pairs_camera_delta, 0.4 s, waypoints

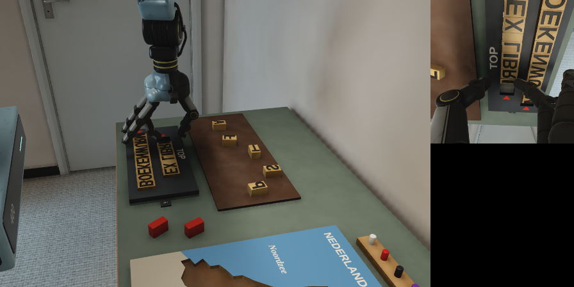R -123 -33 1010, -1 86 51, -97 11 -20, 43, tips 0 -34 175, 30 117 164, 0 33 178, -30 117 164. Camera 536, 1 -87 -50

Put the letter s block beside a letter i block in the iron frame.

position x=+142 y=+30 z=-57 rotation rx=-0.7 ry=+0.3 rz=+1.9 grip=+1 thumb thumb_x=+0 thumb_y=-1 thumb_z=+0 index index_x=+0 index_y=+7 index_z=-6 middle middle_x=+0 middle_y=+0 middle_z=+0 ring ring_x=+0 ring_y=+8 ring_z=-7
